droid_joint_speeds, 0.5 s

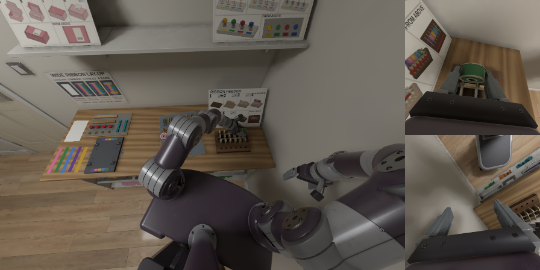R joints 31 -11 45 117 0 30 -31, 276 -319 307, 0 0 -100, 0 100 0, 94. L joints -11 66 47 30 -93 -39 -129, 588 -56 106, 31 -70 -65, -91 -41 0, 54. Torso joints 857. Base. Head 21 59. Camera 6 23 917, 48 19 -86, 36 -93 0

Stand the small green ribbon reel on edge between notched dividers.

[0.00, 0.00, 0.00, 0.00, 0.00, 0.00, 0.00, 0.00, 0.01, 0.00, 0.01, 0.00, 0.00, 0.00, -0.01, 0.53, 0.000, 0.000, 0.000, 0.000, 0.00, 0.00]
